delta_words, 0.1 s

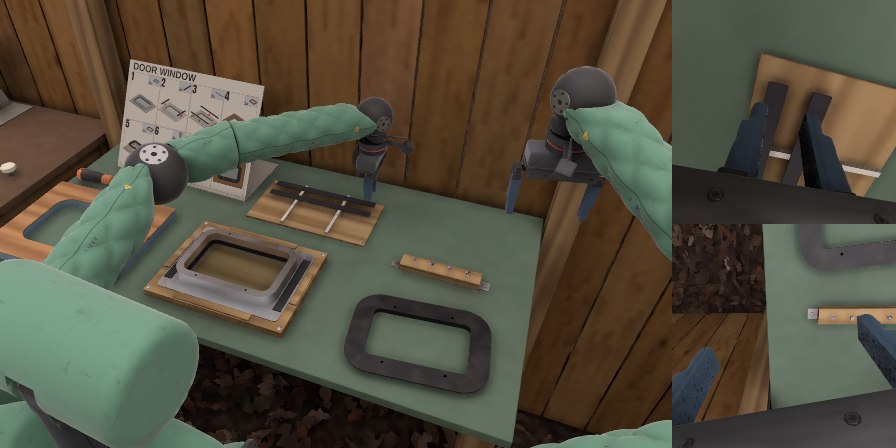R 364 569 724, 0 100 0, -99 0 14, 110. L 90 806 1098, 0 100 -1, -33 -1 -94, 27. Base. Camera 870, 0 64 77, 100 -1 0

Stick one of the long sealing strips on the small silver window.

R left 1 up 1 L right 3 down 19 away 5 tipaway 1 cw 2 B500500500
